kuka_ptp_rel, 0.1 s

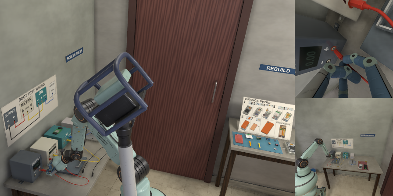R joints 24 42 118 137 39 28, 544 -151 844, 73 11 -67, -68 11 -72, 10, tips 0 25 109, 8 1 140, -6 2 140. Torso joints 278. Base. Camera -250 989 2006, 17 -88 -43, -97 -22 8

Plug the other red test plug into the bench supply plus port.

GRIP(0.0)
